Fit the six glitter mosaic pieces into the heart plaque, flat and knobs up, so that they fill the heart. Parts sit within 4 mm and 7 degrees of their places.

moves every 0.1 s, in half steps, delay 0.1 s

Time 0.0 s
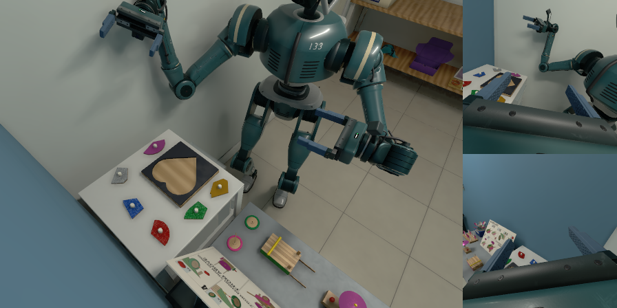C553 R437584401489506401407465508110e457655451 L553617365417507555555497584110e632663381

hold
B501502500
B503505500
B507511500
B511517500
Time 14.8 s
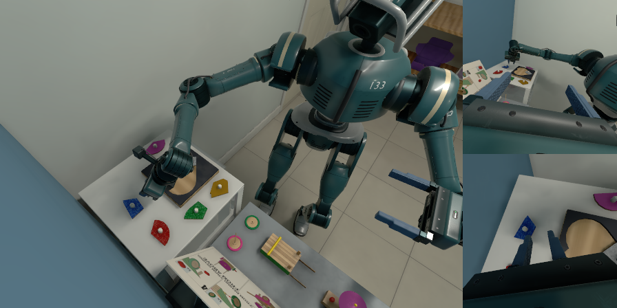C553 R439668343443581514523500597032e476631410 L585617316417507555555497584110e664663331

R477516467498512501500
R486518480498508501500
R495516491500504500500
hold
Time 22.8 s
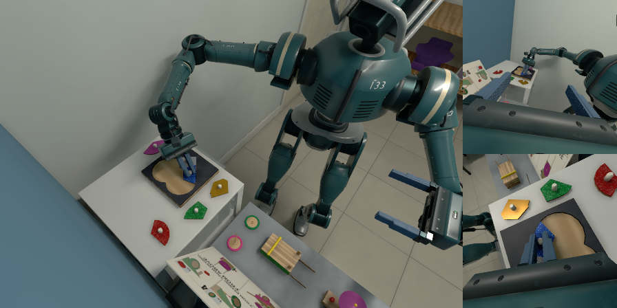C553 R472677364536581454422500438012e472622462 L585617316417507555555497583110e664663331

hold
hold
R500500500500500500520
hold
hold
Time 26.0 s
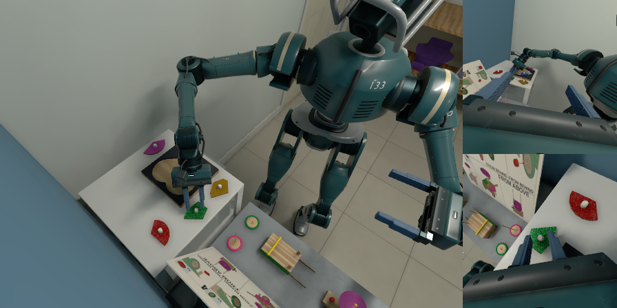C553 R479677333508582444401500487032e470630439 L585617315417507555555497583110e664663331

R500514494
R500506497
hold
R500500500
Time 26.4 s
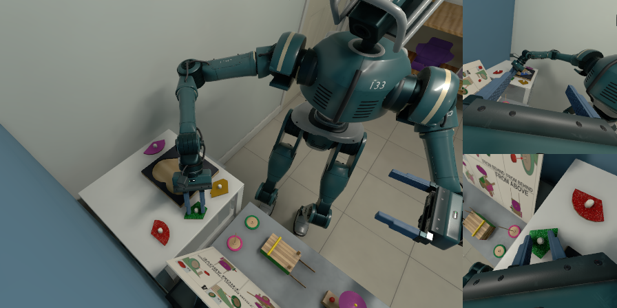C553 R479680331507582444401500487032e470631438 L585617316417507555555497583110e664663331

R500500500500500500468
hold
hold
hold
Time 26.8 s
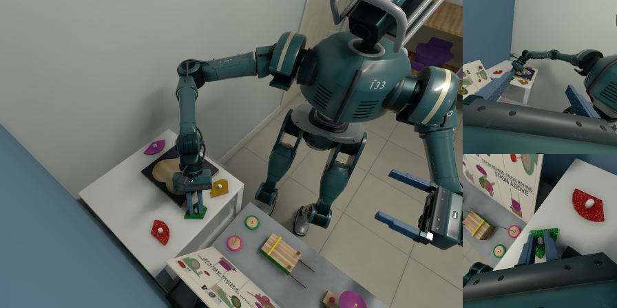C553 R479681331507582444401500487013e470631438 L585617316417507555555497583110e664663331

hold
hold
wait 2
R500476500
R497452503500504500500
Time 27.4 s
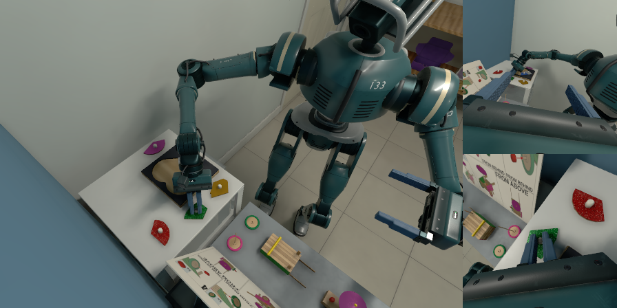C553 R479680331508582444401500487012e470631438 L585617316417507555555497583110e664663331

R490444513500512500500
R482452526500520500500
R470466544500526500500
R458482562500532500500
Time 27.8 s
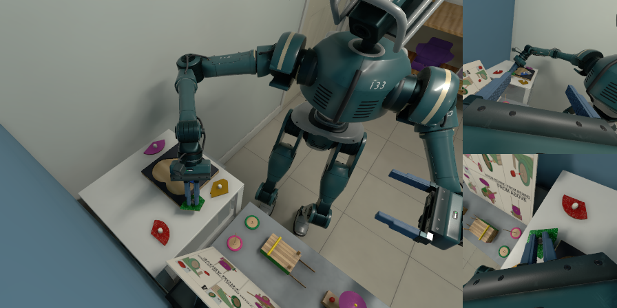C553 R477671334503582443400500495012e469628441 L585617315417507555555497583110e664663331

R447494580500534500500
R442498589501534502500
R440500596501534502500
R439500595500534500500
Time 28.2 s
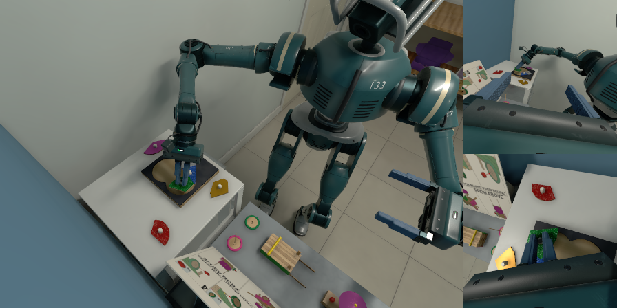C553 R465668352487582444402500521012e470623456 L585617316417507555555497583110e664663331

R444504588502532499500
R448508581502532499500
R460516564500532500500
R470522544500528500500
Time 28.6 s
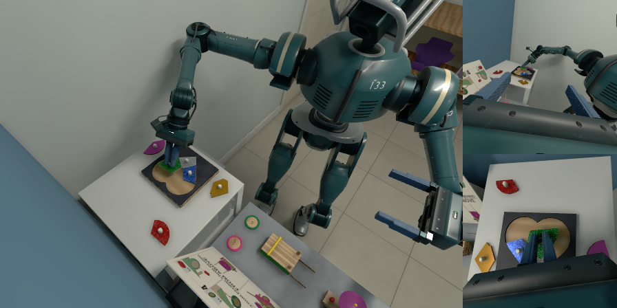C553 R453669369475582449410500544012e475616471 L585617316417507555555497583110e664663331

R484526524501518502500
R492520509501510502500
R500512503
hold
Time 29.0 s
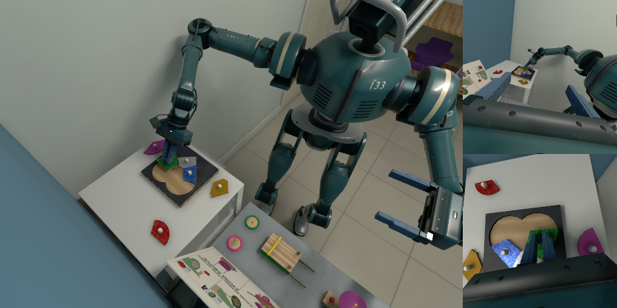C553 R450673374469582452416500554012e476614474 L585617316417507555555497583110e664663331

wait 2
R500502500
R500504500
R500506500
R500506500
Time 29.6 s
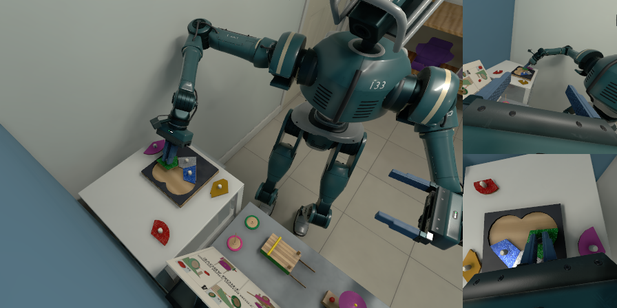C553 R451674374469582452416500554012e476614474 L585617316417507555555497583110e664663331

R500506500
R500506500
R500508503
R501508504
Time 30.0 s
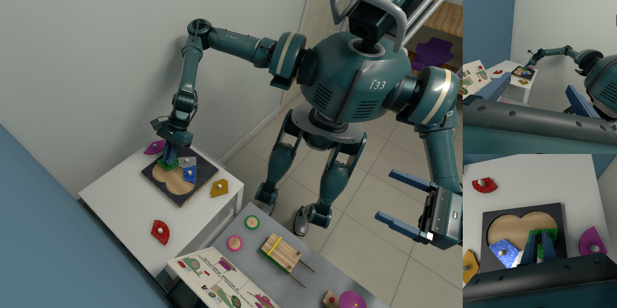C553 R451676374469582452416500554012e476614473 L585617316417507555555497583110e664663331

R501506504
R500504503
R498504501
hold
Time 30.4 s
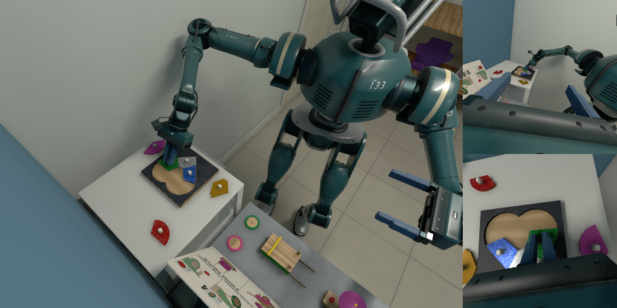C553 R451677375469582452416500554012e476614474 L585617316417507555555497583110e664663331

hold
hold
R500500500500500500520
hold
hold
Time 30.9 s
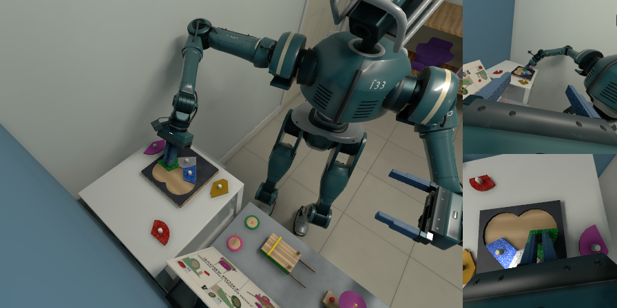C553 R451677375469582452416500554015e476614474 L585617316417507555555497583110e664663331

hold
hold
hold
R502490499
R502472499
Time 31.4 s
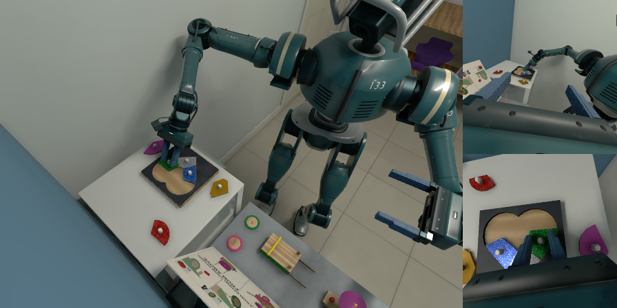C553 R450677375469582452416500554032e476614474 L585617316417507555555497583110e664663331

R509460498500498500500
R520460493500496500500
R538470486502492499500
R558482479502490499500
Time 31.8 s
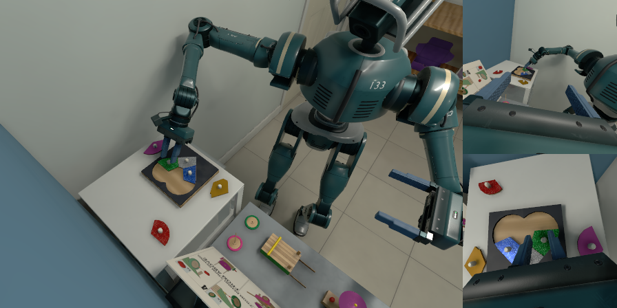C553 R453670374470582452415500553032e477613475 L585617316417507555555497583110e664663331

R577492473502490499500
R595498469502490499500
R600500467502490499500
R605502466502490499500
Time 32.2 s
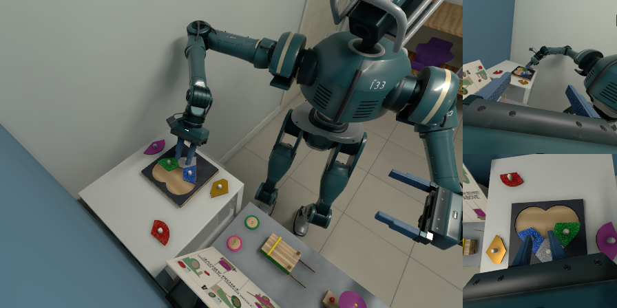C553 R468668369474583451412500547032e475615471 L585617316417507555555497583110e664663331

R598502466502490499500
R590504470502490499500e482528439
R577508473502490499500e486524444
R557514480500490500500e492518457
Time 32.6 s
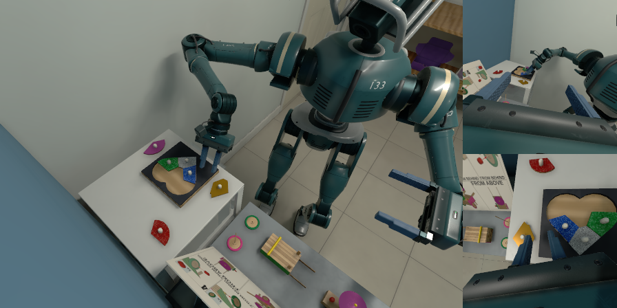C553 R489668362478584450409500541032e471622459 L585617316417507555555497583110e664663331

R538518489502492499500
R517514496
R506510498500498500500
hold
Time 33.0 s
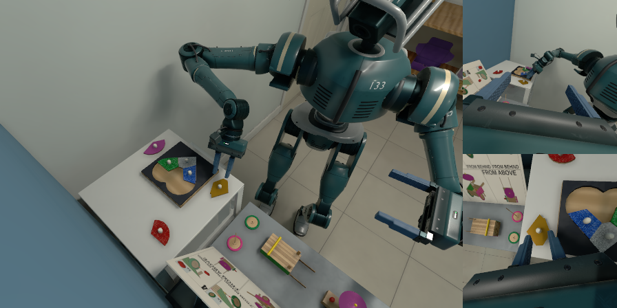C553 R497671360480584450407500536032e470625453 L585617316417507555555497583110e664663331

hold
R500500500
hold
R499502496
R497506487
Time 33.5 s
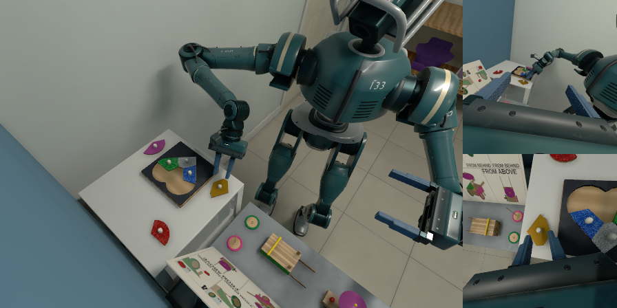C553 R497672359480584449406500535032e470625453 L585617316417507555555497583110e664663331

R496516480
R493524477
R493530477
R493530482
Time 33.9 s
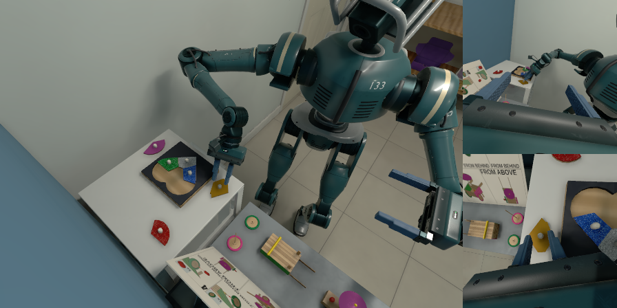C553 R496675355480584449407500535032e470627449 L585617315417507555555497583110e664663331

R495526488
R498518494
R500510497
R502504499
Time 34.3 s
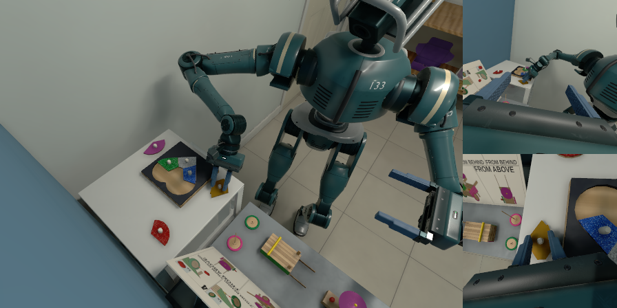C553 R495680353480584449406500535032e470629447 L585617316417507555555497583110e664663331

hold
R500500500500500500468
hold
hold
hold
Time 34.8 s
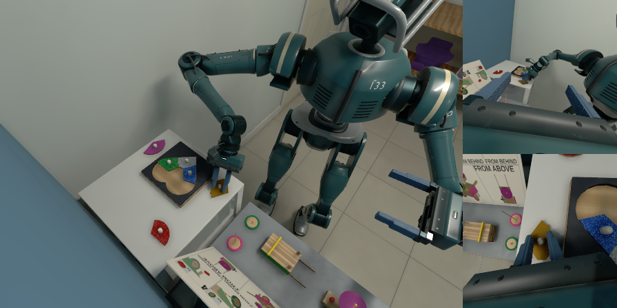C553 R496681353480584449406500535023e470630447 L585617316417507555555497583110e664663331

hold
hold
hold
hold
R500476500
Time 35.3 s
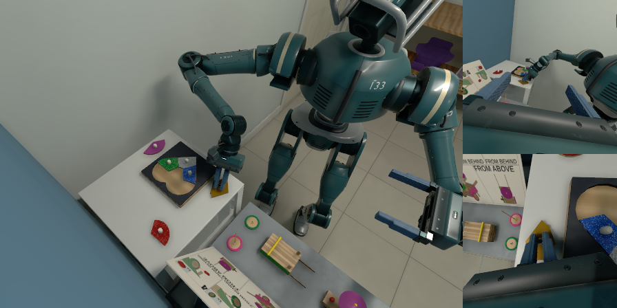C553 R495681353480584449406500535012e470630447 L585617316417507555555497583110e664663331

R497452500
R484442503500498500500
R467450507
R444466514500496500500
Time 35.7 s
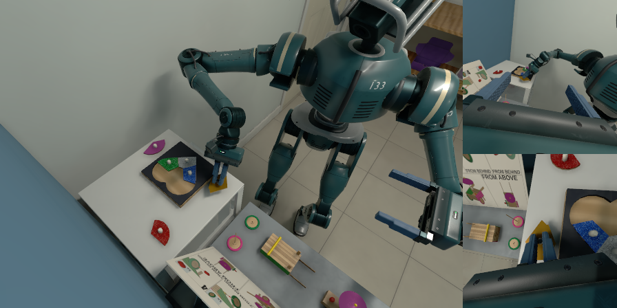C553 R494673353481584449406500535012e470627448 L585617315417507555555497583110e664663331

R425484517
R410496521500496500500
R403500522500496500500
R406502523500496500500
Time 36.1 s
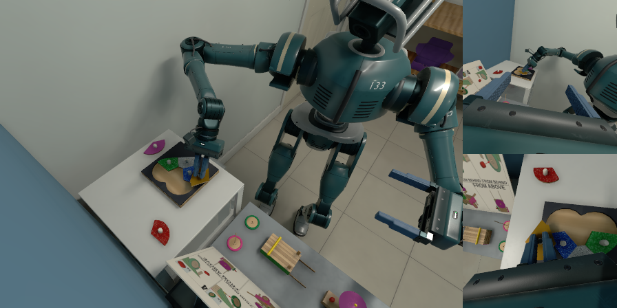C553 R477668357482584449405500532012e471622458 L585617316417507555555497583110e664663331

R410506521500496500500
R428516517498496501500
R446522514498496501500
R471524509
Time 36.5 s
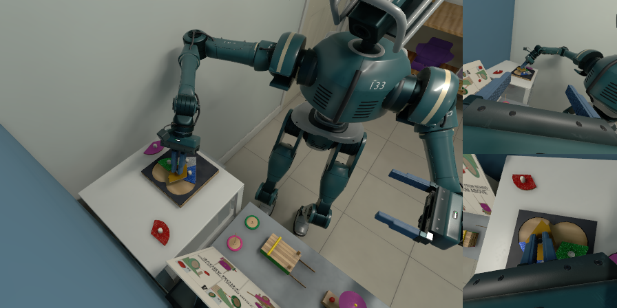C553 R460671361484584448404500529012e473619465 L585617316417507555555497583110e664663331

R487518503
hold
hold
R500500500
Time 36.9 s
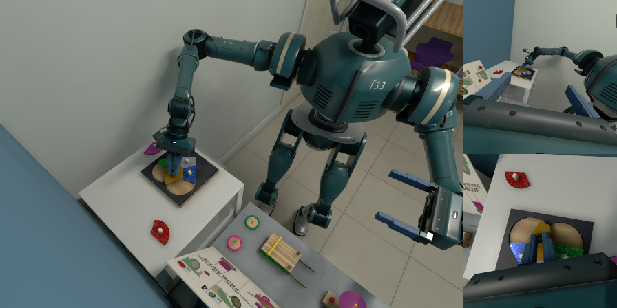C553 R457674362484584448404500528012e473619465 L585617316417507555555497583110e664663331

hold
R500502500
R500504500
R500508500
R500508500
R500506500
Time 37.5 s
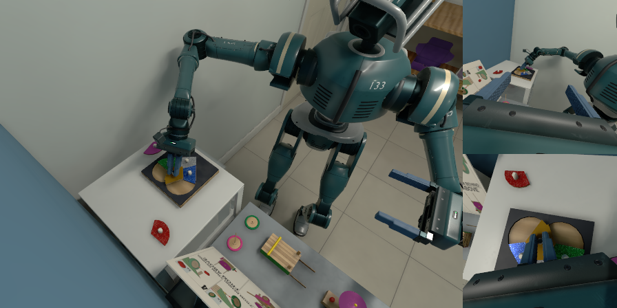C553 R458675362484584448404500528012e473619465 L585617316417507555555497583110e664663331

R500506500
R500506500
R500508500
R500508500
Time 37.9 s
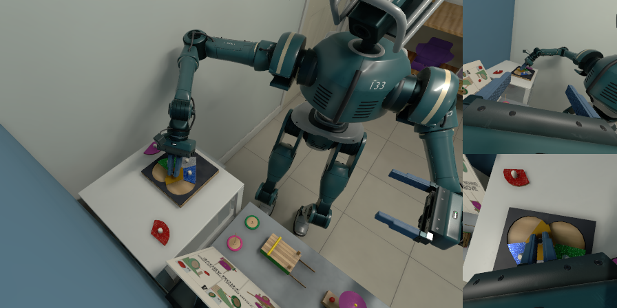C553 R457676361484584448404500528012e473620465 L585617316417507555555497583110e664663331

R501508502
R500506500
hold
hold
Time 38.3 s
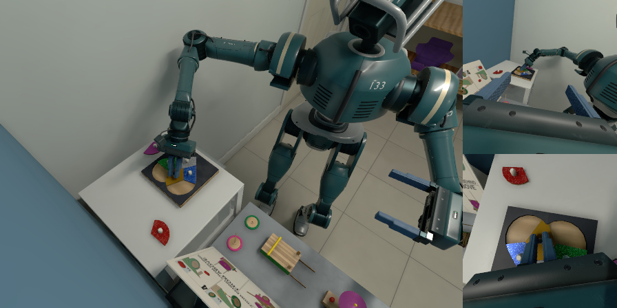C553 R458677362484584448404499528012e473620465 L585617316417507555555497583110e664663331

hold
R500500500500500500520
hold
hold
R500500500
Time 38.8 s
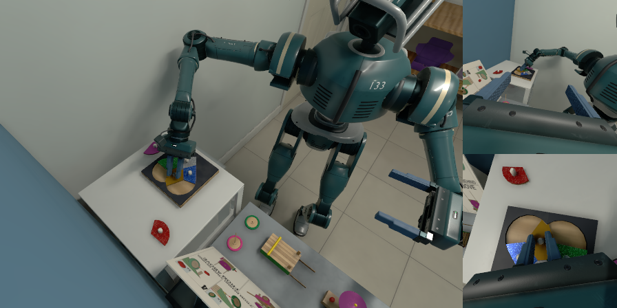C553 R458677362484584448404499528026e473620465 L585617316417507555555497583110e664663331

hold
hold
R500490500
R500474500
R495460510500504500500
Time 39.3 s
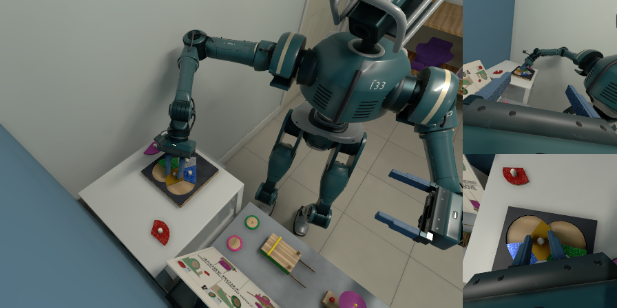C553 R458676362484584448404500528032e473620465 L585617316417507555555497583110e664663331

R488460523500510500500
R477468544498516501500
R465482567498520501500
R455492586500522500500e531470563
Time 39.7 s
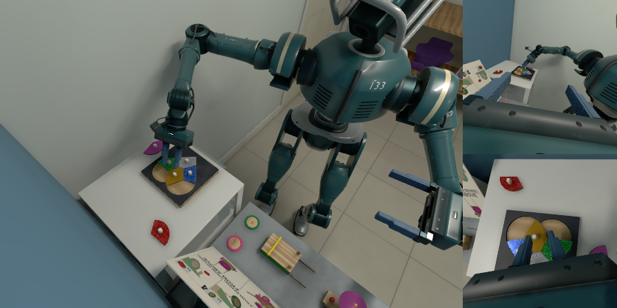C553 R454669368479583449407499536032e474616470 L585617315417507555555497583110e664663331

R450496595499522498500
R448500600497524500500
R450504598498524501500
R458508583498522501500
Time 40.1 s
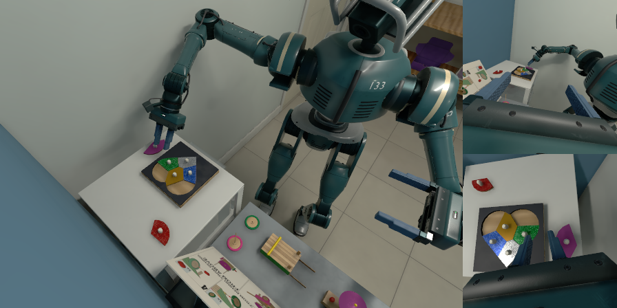C553 R444668388471583452414500552032e482609483 L585617316417507555555497583110e664663331

R467512566500520500500
R478516542500516500500
R487514522
R495510507500504500500
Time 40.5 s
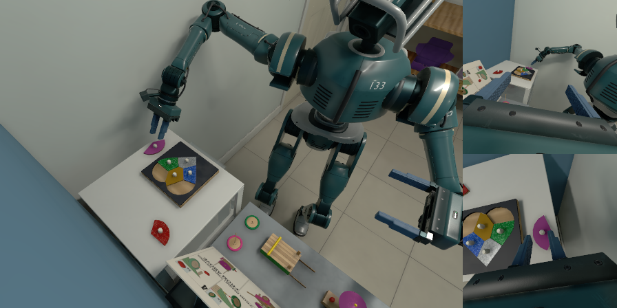C553 R438671400465582455422500562032e488605490 L585617316417507555555497583110e664663331

hold
R502502499
hold
R500500500
R497502497
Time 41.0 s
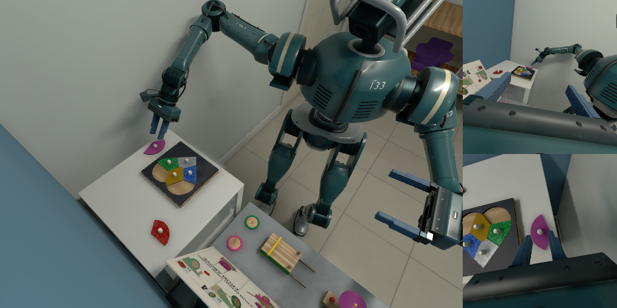C553 R437672400465582456422500563032e488605490 L585617316417507555555497583110e664663331

R492506491
R490514485
R489524481
R489530484
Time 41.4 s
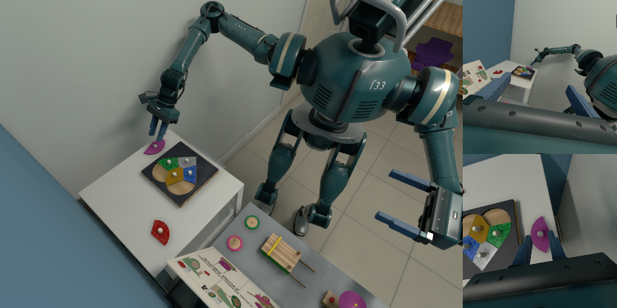C553 R436673399465582456422500563032e487606488 L585617316417507555555497583110e664663331

R491532487
R492526491
R495518494
R497510497
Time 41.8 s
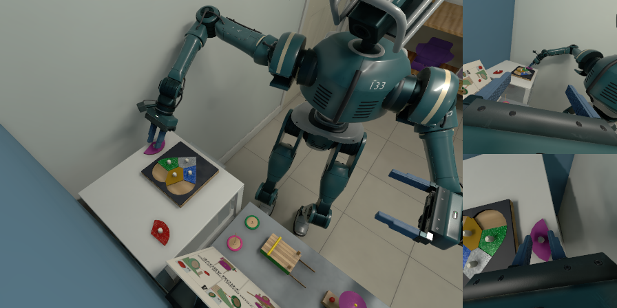C553 R434679396465582456422500563032e483608484 L585617316417507555555497583110e664663331

hold
hold
hold
R500500500500500500468
